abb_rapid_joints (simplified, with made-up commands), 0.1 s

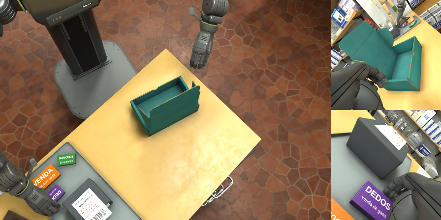R joints 76 55 -97 64 101 -34 -15, 627 -388 17, 0 0 -100, 95 32 0, 58, tips 12 4 104, 18 74 105, 3 75 105, -10 75 102, -23 77 91. L joints 81 86 -91 111 115 -41 -40, 463 312 131, 11 -13 -98, -62 76 -17, 57, tips 12 -5 104, 18 -74 105, 4 -74 105, -11 -75 102, -23 -76 91. Torso joints 644. Base. Camera 914 -105 1184, -30 19 -94, 52 86 1
T_ROB_R: MoveAbsJ [76.3,55.3,-97.0,64.3,100.7,-33.9,-15.5], v10, fine, tool0;
T_ROB_R: g_MoveTo 57.6;
T_ROB_R: Set_thumb [12.5,4.5,104.3];
T_ROB_R: Set_index [17.8,74.2,105.2];
T_ROB_R: Set_middle [3.2,75.2,105.1];
T_ROB_R: Set_ring [-10.3,75.2,102.5];
T_ROB_R: Set_little [-23.1,76.6,91.2];
T_ROB_L: MoveAbsJ [81.1,86.3,-90.8,111.3,114.6,-40.6,-40.4], v10, fine, tool0;
T_ROB_L: g_MoveTo 56.9;
T_ROB_L: Set_thumb [12.3,-4.6,104.3];
T_ROB_L: Set_index [17.7,-74.2,105.2];
T_ROB_L: Set_middle [3.7,-73.9,105.0];
T_ROB_L: Set_ring [-10.7,-74.8,102.2];
T_ROB_L: Set_little [-22.9,-76.0,91.4];
Set_torso [643.5];
Set_base [0.0,0.0,0.0];

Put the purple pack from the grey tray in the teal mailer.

T_ROB_R: g_MoveTo 45.1;
T_ROB_R: Set_thumb [12.5,13.5,104.3];
T_ROB_R: Set_index [17.8,65.2,105.2];
T_ROB_R: Set_middle [3.2,66.7,105.1];
T_ROB_R: Set_ring [-10.3,67.2,102.5];
T_ROB_R: Set_little [-23.1,68.6,92.2];
T_ROB_L: g_MoveTo 57.3;
T_ROB_L: Set_thumb [12.4,-4.0,104.3];
T_ROB_L: Set_index [17.7,-74.3,105.2];
T_ROB_L: Set_ring [-10.8,-74.3,102.2];
T_ROB_L: Set_little [-22.9,-76.4,91.3];
Set_base [0.0,0.1,0.0];
